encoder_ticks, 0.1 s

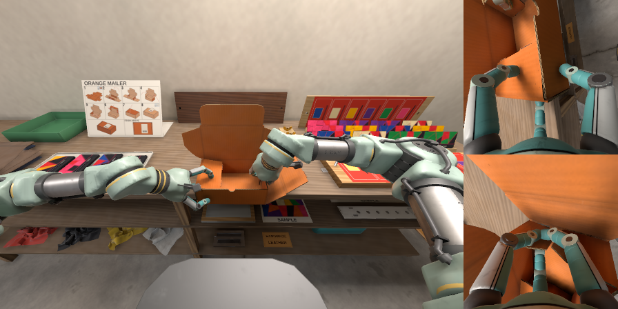R joints 91 33 -87 121 -153 111 81, 520 -110 43, 49 1 -87, -76 49 -43, 0, tips 0 -5 145, 4 3 145, -9 3 146. L joints 83 54 -84 138 -140 66 -97, 452 96 51, 47 -55 -69, -88 -29 -37, 68, tips 0 43 146, 37 -26 146, -32 -21 146. Torso joints 253. Base. Head 0 37. Camera 111 1 453, 79 0 -61, 0 -100 0
3084,2421,1059,3429,304,3312,2967,0,0,-5,145,4,3,145,-9,3,146,2991,2665,1093,3618,458,2799,948,68,0,43,146,37,-26,146,-32,-21,146,253,0,0,2048,2048,2472

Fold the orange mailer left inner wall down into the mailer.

3082,2420,1058,3423,310,3310,2961,44,0,23,122,-30,-17,109,30,-17,107,3045,2630,1062,3587,528,2857,875,52,0,42,146,35,-20,146,-31,-17,146,253,0,0,2048,2047,2472
